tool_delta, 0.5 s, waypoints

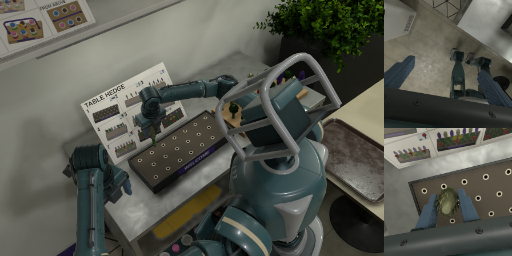R -219 869 859, -15 97 19, 77 -1 64, 34. L -256 714 423, -1 100 0, 53 0 85, 110. Base. Camera 1897, -5 71 70, 100 6 0

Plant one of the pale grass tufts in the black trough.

R502482520501501499466 L500500500500499500500 B500500500
